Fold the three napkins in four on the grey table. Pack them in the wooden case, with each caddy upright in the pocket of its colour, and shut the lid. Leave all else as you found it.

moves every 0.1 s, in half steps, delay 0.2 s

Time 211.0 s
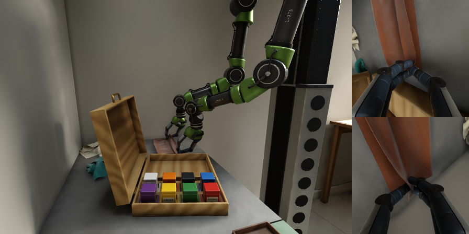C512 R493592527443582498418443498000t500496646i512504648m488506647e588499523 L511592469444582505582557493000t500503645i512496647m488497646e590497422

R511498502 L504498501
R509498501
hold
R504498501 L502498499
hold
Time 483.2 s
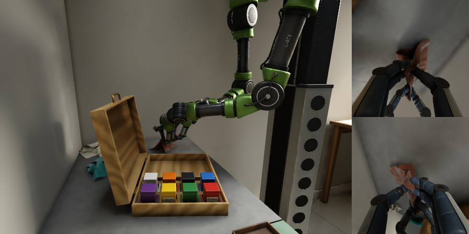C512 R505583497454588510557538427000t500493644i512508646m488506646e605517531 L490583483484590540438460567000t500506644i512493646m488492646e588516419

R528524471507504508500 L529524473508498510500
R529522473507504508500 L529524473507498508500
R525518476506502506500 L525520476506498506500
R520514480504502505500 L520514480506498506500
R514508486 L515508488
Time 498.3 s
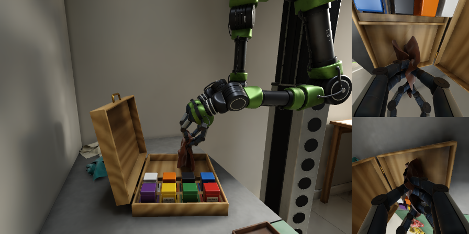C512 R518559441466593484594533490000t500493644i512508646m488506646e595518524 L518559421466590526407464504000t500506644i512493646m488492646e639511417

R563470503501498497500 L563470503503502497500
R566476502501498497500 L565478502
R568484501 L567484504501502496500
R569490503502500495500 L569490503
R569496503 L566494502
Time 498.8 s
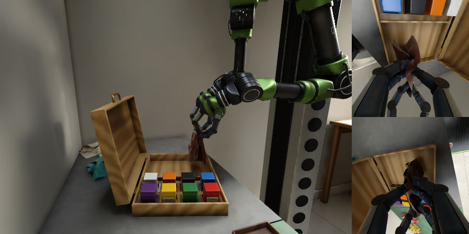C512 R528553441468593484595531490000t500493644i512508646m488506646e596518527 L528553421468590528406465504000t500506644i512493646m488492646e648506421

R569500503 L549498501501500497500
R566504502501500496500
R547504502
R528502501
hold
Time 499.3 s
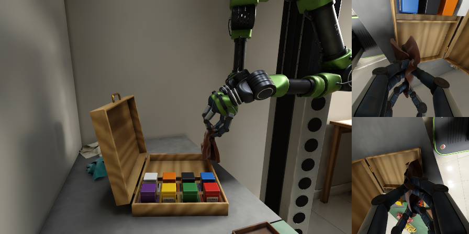C512 R543552441470594485595529491000t500493644i512508646m488506646e596517530 L540552421469591529406467504000t500506644i512493646m488492646e656500426

hold
hold
hold
hold
hold
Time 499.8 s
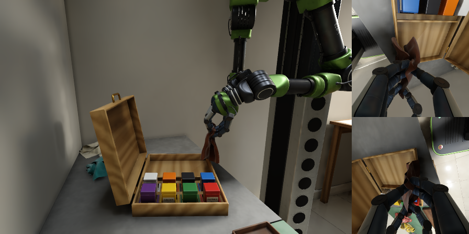C512 R545552441471594485596528491000t500493644i512508646m488506646e596517531 L540552421470591529406467504000t500506644i512493646m488492646e656500427

hold
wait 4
R501500502499498496500 L507500502499502496500
R501500502497498492500 L513500502497504491500
R501500502495496485500 L522502501494506483500
R503502501493496481500 L530504500491506480500
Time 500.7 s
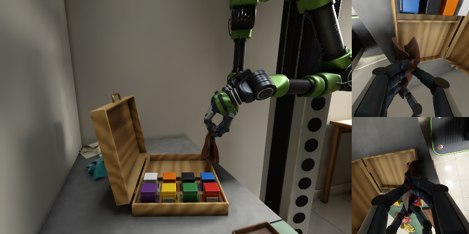C512 R545552441471595485596528491000t500493644i512508646m488506646e596517531 L540552421470591529406467505000t500506644i512493646m488492646e656500427

R507504502492496477500 L534506501490508478500
R513504502492496477500 L539508503490508478500
R524506502491496482500 L543510502491506480500
R532510501493496486500 L544512504492504484500
R539514503492498490500 L543514502492502488500
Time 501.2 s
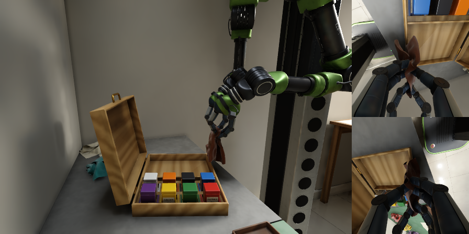C512 R546553441483597480598516492000t500493644i512508646m488506646e597517532 L546553421482595525403479510000t500506644i512493646m488492646e657501424

R541518502493498492500 L539518503492502490500
R535526502495498491500 L530526502
R526534501495498493500 L524534502495502493500
R515542501 L515542501
R507546502 L504544501
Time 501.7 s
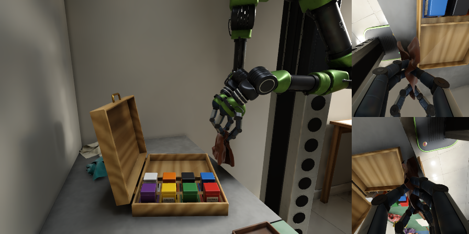C512 R553556441491596475600508494000t500493644i512508646m488506646e598517536 L554556421491598520402488513000t500506644i512493646m488492646e661498422

R492540501501500497500 L491540499501500497500
R477532500503500497500 L476530498504500499500
R463522498505500496500 L463522498506500498500
R457516498 L455516499506500498500
R453512500506500498500 L453512500506500498500
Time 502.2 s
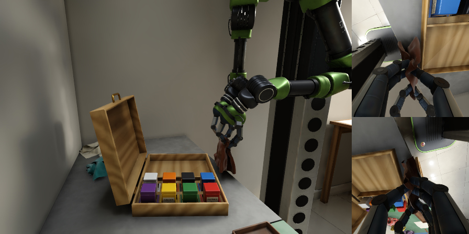C512 R554564441494597475600505494000t500493644i512508646m488506646e599517537 L554564421494598519401491514000t500506644i512493646m488492646e659499421

R451508500 L453510498505500496500
R451508500506498498500 L453508498
R453510500 L453510498503502497500
R453512500503498497500 L453510500503502497500
R453514500 L453512500503502497500
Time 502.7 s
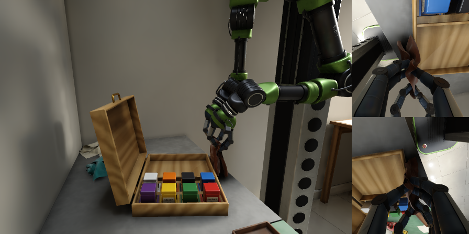C512 R545566441496597478600503495000t500493644i512508646m488506646e598517532 L545566421496597523401492514000t500506644i512493646m488492646e650505420

R453514500501500496500 L453514500503502497500
R455514499501500496500 L453516500503500497500
R455514499501500496500 L455516499503500497500
R456516501 L455516499502500495500
R453516500501500497500 L455516499
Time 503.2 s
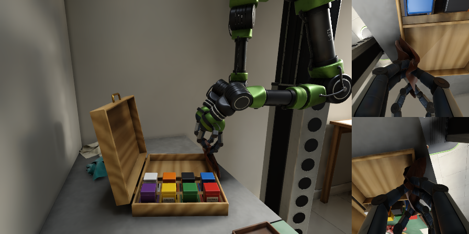C512 R536569441499598479600501496000t500493644i512508646m488506646e597518527 L536569421498597525401494515000t500506644i512493646m488492646e639510418

R456516501503498497500 L453514500501502497500
R455516499502498495500 L456516501503502497500
R456516501 L458516500503502497500
R462514501 L464514500
R470510500499500498500 L470510500501500497500
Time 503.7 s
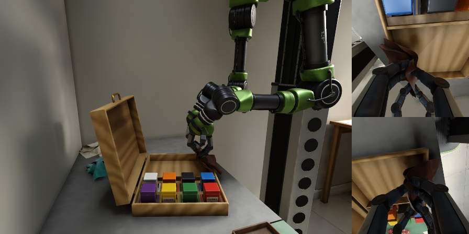C512 R527572441502598481600498496000t500493644i512508646m488506646e594518521 L527572421501596526401497515000t500506644i512493646m488492646e629514416

R483506500 L483506500
hold
L498500501
hold
hold
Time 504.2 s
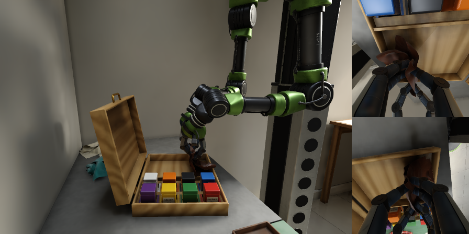C512 R521575441504598481600496497000t500493644i512508646m488506646e591518518 L521575421503596528401499515000t500506644i512493646m488492646e623516415

hold
hold
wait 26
R496502501502500499500 L496502501499502498500
R490506501501500497500 L490506501501502497500
R479512501502500495500 L479512501502502495500
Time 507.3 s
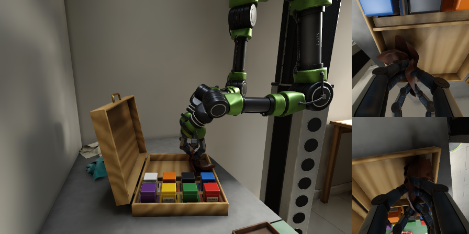C512 R521575441503598481600496497000t500493644i512508646m488506646e591518518 L521575421503596528401499515000t500506644i512493646m488492646e622516415

R470516500504500492500 L470516500504502492500
R464520500503498490500 L466518499503502490500
R461518499503498490500 L463518498503502490500
R462520501503498490500 L464520500503502490500
R462518501504498492500 L464518500503502490500
